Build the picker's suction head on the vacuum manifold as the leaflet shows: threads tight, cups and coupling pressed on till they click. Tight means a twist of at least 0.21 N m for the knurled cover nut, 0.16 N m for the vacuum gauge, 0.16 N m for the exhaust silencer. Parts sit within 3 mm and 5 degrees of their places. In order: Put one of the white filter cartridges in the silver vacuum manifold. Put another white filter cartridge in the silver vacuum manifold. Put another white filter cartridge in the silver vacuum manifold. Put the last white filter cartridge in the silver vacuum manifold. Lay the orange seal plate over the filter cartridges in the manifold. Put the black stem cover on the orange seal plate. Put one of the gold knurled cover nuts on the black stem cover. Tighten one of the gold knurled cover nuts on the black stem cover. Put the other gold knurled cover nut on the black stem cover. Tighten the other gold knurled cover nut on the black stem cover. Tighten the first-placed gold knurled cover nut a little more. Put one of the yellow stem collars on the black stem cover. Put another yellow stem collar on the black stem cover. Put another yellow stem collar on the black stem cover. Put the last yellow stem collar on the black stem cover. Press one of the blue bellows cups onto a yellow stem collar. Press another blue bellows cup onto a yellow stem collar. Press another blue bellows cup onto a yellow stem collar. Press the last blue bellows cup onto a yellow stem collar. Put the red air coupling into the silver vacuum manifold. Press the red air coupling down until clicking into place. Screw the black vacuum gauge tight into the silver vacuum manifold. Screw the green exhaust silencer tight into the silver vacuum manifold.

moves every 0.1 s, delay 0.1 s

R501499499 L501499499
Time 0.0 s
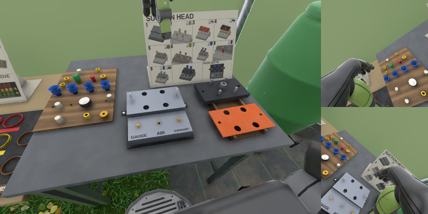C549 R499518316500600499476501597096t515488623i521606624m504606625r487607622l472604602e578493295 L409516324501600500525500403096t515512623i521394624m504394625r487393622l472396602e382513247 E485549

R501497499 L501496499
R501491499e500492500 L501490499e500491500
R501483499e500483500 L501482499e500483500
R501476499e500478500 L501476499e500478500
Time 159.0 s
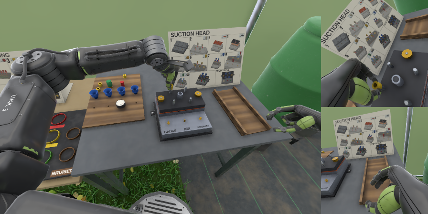C549 R605603317429570507510499600037t515521624i523573625m507573625r490540566l479539559e624588218 L512593362500600500452500412004t515466624i515439625m507455563r490458556l478459551e425549320 E510549

L499504499
L499504499
L499504499
L499504499
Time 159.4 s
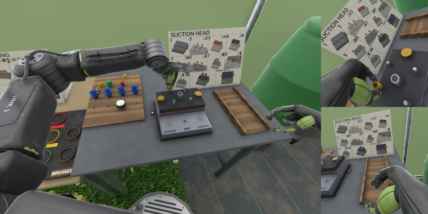C549 R605602317429570507510499600037t515521624i523573625m507573625r490540566l479539559e624588218 L512595362500600500452500412004t515466624i515439625m507455563r490457556l478459551e425550321 E510549

L499504499
L499504499
L499504499
L499504499
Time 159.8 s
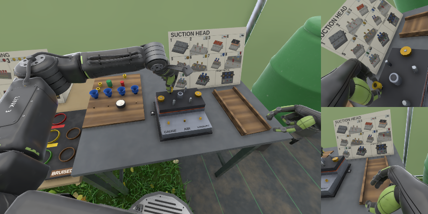C549 R605602317429570507510499600037t515521624i523573625m507573625r490540566l479539559e624588218 L512597362500600500452500412004t515466624i515439625m507455563r490457556l478459551e425551321 E510549

L499504499
L499504499
L499504499
L499504499
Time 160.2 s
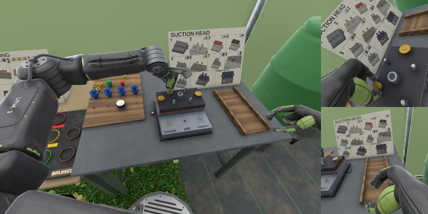C549 R605602317429570507510499600037t515521624i523573625m507573625r490540566l479539559e625588218 L512599362500600500452500412004t515466624i515439625m507455563r490457556l478459551e425552321 E510549

L499504499
L499503499
hold
hold
Lt501493498i501507498
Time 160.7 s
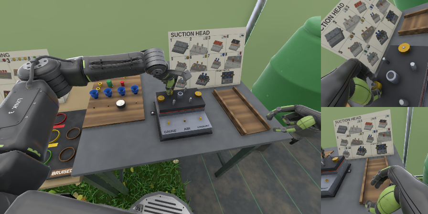C549 R605602317429570507510499600037t515521624i523573625m507573625r490540566l479539559e625588218 L512601362500600500452500412005t515467624i515438625m507455563r490457556l478459551e425553321 E510549

Lt500501500i500501500
Lt500502500i500498500
Lt500504500i500496500
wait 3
Li500499500
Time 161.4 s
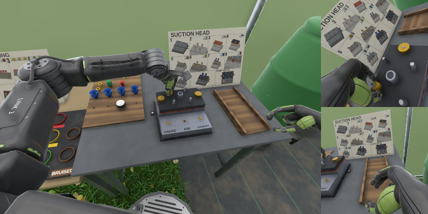C549 R605602317429570507510499600037t515521624i523573625m507573625r490540566l479539559e624588218 L512601362500600500452500412011t515471624i515435625m507455563r490457556l478459551e425553321 E510549

L498494500i500499500
L495484501
L484479505t500503500i500499500m500501504r500501502l500500502
L468484511i500499500m500501507r500502506l500501503
L456492516i500499500m500501507r500500505l501502506e469496488
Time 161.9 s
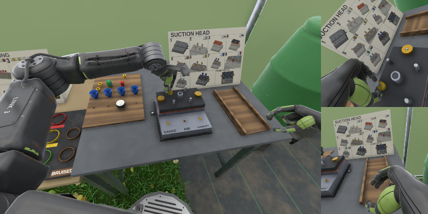C549 R605603317429570507510499600037t515521624i523573625m507573625r490540566l479539559e624588218 L509596363500600500452500412012t515472624i515433625m507456564r490458557l478459552e422551320 E510549

L450499518m500500502r500501503e468497486
L449502519500499500500m500500502r500500502l500500503
L450504518500496500500m500500502r500500502l500500502
L452505518500492500500m500501503r500500502l500500502
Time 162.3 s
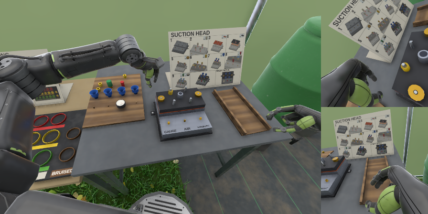C549 R605602317429570507510499600037t515521624i523573625m507573625r490540566l479539559e625588218 L489595372500600500453500412014t515474624i515432625m507457570r490459562l479461557e409550314 E510549

L454506517500486500500m499500502r500500502
L458505515500482500500m499500502
L462505513500481500500i499499500r500501501
L465505512500482500500m500499501r500501501e493500495
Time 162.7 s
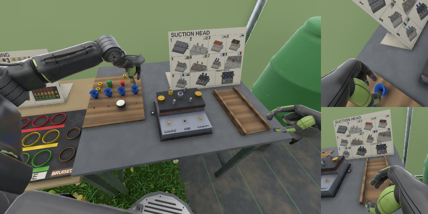C549 R606602317429570507510499600037t515521624i523573625m507573625r490540566l479539559e625588218 L470598379501600500470500404014t515474624i515432625m506457573r490459565l478461559e400552309 E510549

L468505512500482501500e496498497
L469504512500481501500r500500501e498500498
L470505511500481500500i500501500e499500500
L471505510500481500500
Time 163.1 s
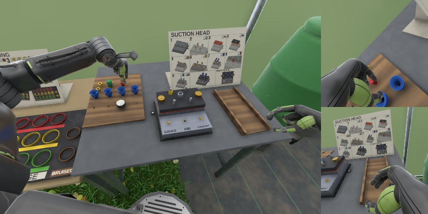C549 R606602317429570507510499600037t515521624i523573625m507573625r490540566l479539559e625588218 L455600385500600500498500400015t515474624i515431625m506456574r490460566l478461559e398553307 E510549

L470505510500481501500
L470504511501482501500
L470505511500482500500
L468506511500482500500
